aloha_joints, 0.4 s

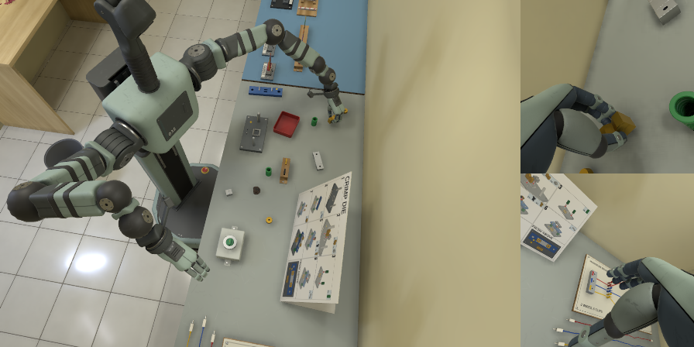R joints 163 57 43 105 71 -14 -47, 480 -341 386, 0 0 -100, 100 0 0, 81, tips 13 -10 103, 18 89 104, 3 90 105, -11 90 102. L joints 100 68 36 65 9 -27 -90, 507 520 31, 0 0 -100, -94 35 0, 11, tips 13 -27 104, 20 -50 106, 6 -51 105, -8 -34 52. Torso joints 755. Base. Camera 739 -390 1241, -26 37 -89, 83 55 -1
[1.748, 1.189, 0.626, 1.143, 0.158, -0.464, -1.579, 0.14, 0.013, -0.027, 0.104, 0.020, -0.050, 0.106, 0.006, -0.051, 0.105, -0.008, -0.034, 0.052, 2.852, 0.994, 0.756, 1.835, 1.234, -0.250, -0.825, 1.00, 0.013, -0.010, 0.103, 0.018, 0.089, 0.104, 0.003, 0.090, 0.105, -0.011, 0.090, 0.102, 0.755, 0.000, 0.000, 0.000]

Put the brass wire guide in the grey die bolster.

[1.969, 1.238, 0.571, 1.227, 0.328, -0.452, -1.643, 0.00, 0.014, -0.040, 0.100, 0.019, -0.043, 0.103, 0.005, -0.044, 0.102, -0.008, -0.034, 0.050, 2.853, 0.993, 0.756, 1.832, 1.235, -0.253, -0.828, 1.00, 0.013, -0.010, 0.103, 0.018, 0.089, 0.104, 0.003, 0.090, 0.105, -0.011, 0.090, 0.102, 0.755, 0.000, 0.000, 0.000]
